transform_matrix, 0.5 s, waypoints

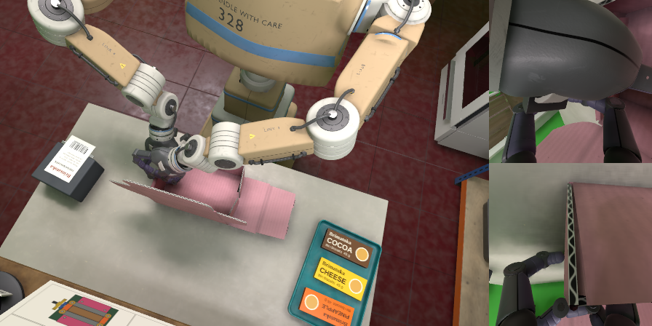R 460 -103 20, 56 18 -81, -14 98 13, 13, tips 0 -17 130, 0 12 130. L 460 -149 88, 17 -69 -70, 10 72 -69, 0, tips 0 1 127, 0 -10 130. Base. Camera 631 156 854, -35 -9 -93, -39 92 6
right matrix: -0.819 -0.139 0.557 0.460 -0.042 0.982 0.184 -0.103 -0.573 0.127 -0.810 0.020; gripper: 0.013; thumb: 0.000 -0.017 0.130; index: 0.000 0.012 0.130
left matrix: -0.980 0.096 0.173 0.460 -0.051 0.722 -0.690 -0.149 -0.191 -0.685 -0.703 0.088; gripper: 0.000; thumb: 0.000 0.001 0.127; index: 0.000 -0.010 0.130
base: 0.000 0.000 0.000

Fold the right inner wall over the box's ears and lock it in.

right matrix: -0.819 -0.139 0.557 0.462 -0.042 0.982 0.183 -0.103 -0.572 0.126 -0.810 0.019; gripper: 0.021; thumb: 0.000 -0.019 0.130; index: 0.000 0.019 0.130
left matrix: -0.985 0.082 0.152 0.460 -0.053 0.694 -0.718 -0.143 -0.164 -0.716 -0.679 0.108; gripper: 0.008; thumb: 0.000 0.016 0.130; index: 0.000 -0.012 0.130
